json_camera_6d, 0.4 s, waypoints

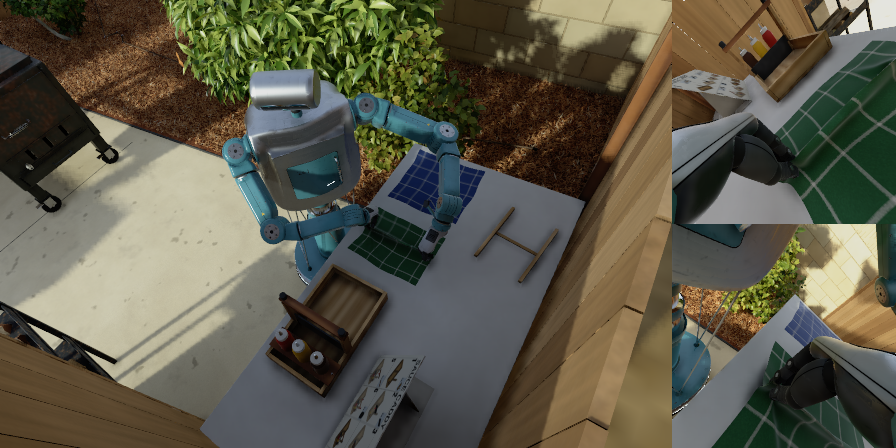R 135 4 1571, 15 57 81, 61 -70 38, 0, tips 16 38 125, 25 48 125, 6 47 126. L 330 114 1459, 14 57 81, 61 -70 38, 0, tips 15 -37 125, 21 -49 125, 5 -46 125. Base. Camera 1330, -15 -57 -81
{"right": {"position": [0.135, 0.004, 1.571], "rotation": [-0.781, -0.436, 0.447, 0.607, -0.698, 0.381], "gripper": 0.000, "thumb": [0.016, 0.038, 0.125], "index": [0.025, 0.048, 0.125], "middle": [0.006, 0.047, 0.126]}, "left": {"position": [0.330, 0.114, 1.459], "rotation": [-0.782, -0.434, 0.447, 0.606, -0.697, 0.384], "gripper": 0.000, "thumb": [0.015, -0.037, 0.125], "index": [0.021, -0.049, 0.125], "middle": [0.005, -0.046, 0.125]}, "base": [0.000, 0.000, 0.000]}

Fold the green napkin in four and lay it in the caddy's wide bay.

{"right": {"position": [0.131, -0.011, 1.550], "rotation": [-0.781, -0.437, 0.445, 0.607, -0.697, 0.380], "gripper": 0.000, "thumb": [0.020, 0.072, 0.108], "index": [0.018, 0.032, 0.117], "middle": [0.004, 0.031, 0.115]}, "left": {"position": [0.326, 0.100, 1.438], "rotation": [-0.782, -0.435, 0.446, 0.607, -0.696, 0.384], "gripper": 0.000, "thumb": [0.019, -0.073, 0.107], "index": [0.018, -0.026, 0.113], "middle": [0.005, -0.036, 0.119]}, "base": [0.000, 0.000, 0.000]}
